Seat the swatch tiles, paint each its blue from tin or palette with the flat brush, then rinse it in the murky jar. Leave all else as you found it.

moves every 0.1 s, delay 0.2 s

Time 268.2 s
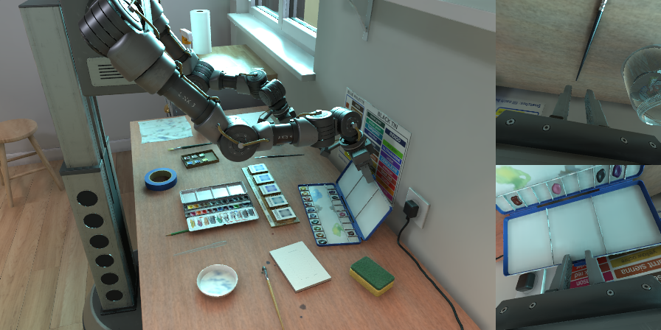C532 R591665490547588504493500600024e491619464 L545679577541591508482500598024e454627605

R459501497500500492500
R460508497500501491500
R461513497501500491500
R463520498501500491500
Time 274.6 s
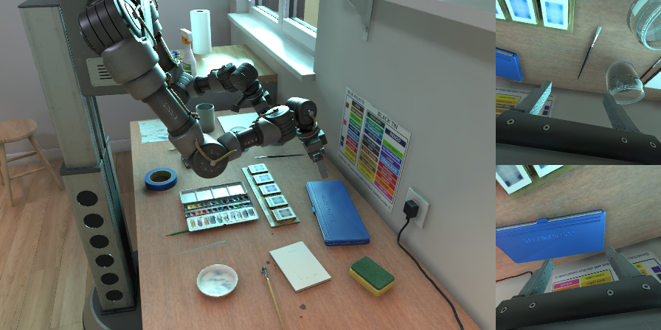C532 R557666508538593504486501599090e472632466 L522658567544589511480498598090e436637597

R493493510 L501500501500500500500
hold
R499500500
hold
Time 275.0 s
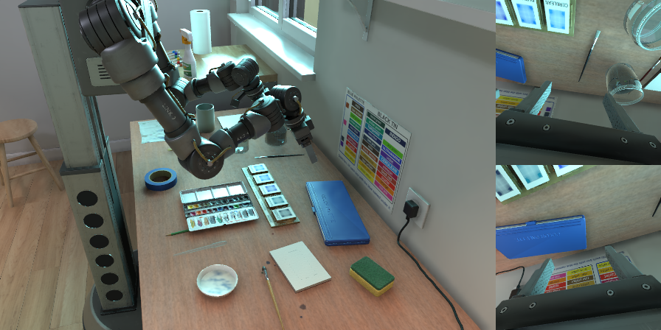C532 R550660516541591507482500598090e469633467 L521657568542591508482500598090e434638591

hold
R500500500500500499500
hold
hold
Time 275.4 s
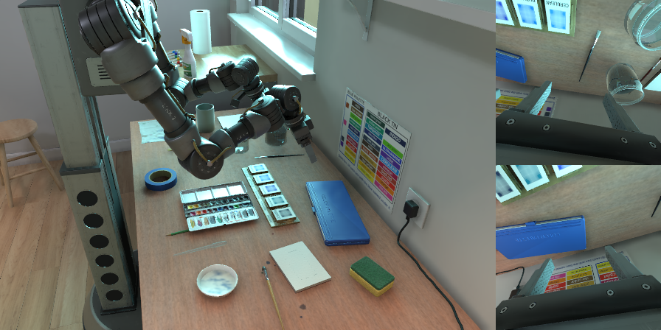C532 R550659516541591507482500598090e469633467 L521657567542590508482500598090e434638591

hold
hold
hold
hold
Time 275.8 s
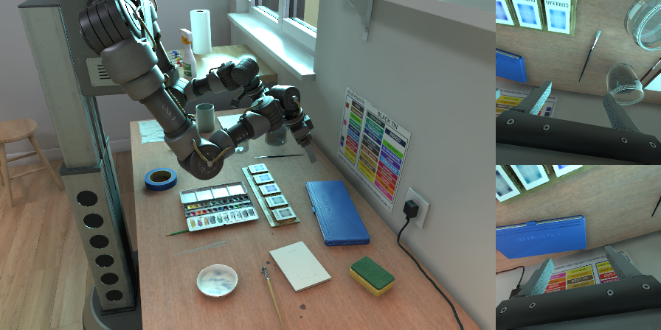C532 R550659516542590507482500598090e469633466 L521657567542590508482500598090e434638591

hold
hold
hold
hold
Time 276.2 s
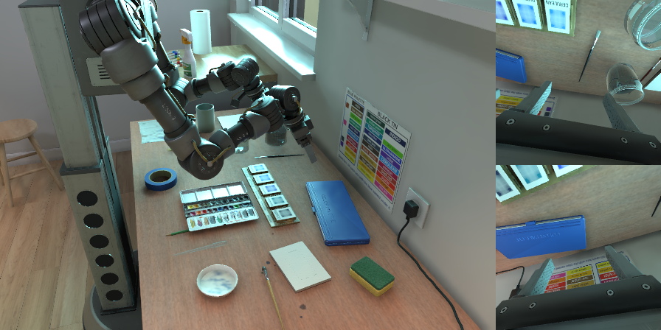C532 R550659516542590507482500598090e469633467 L522657568542591508482500598090e434638591

hold
hold
hold
hold
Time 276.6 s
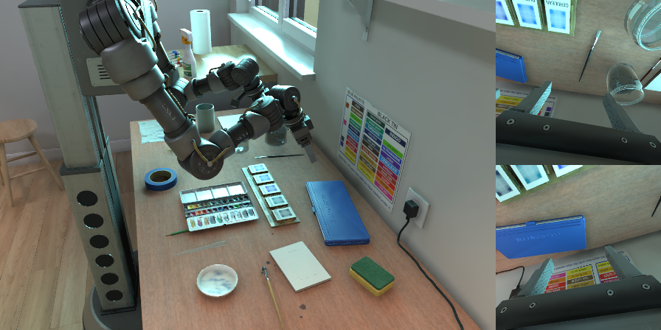C532 R550659516542590507482500598090e469633467 L522657567542590508482500598090e434638591

done
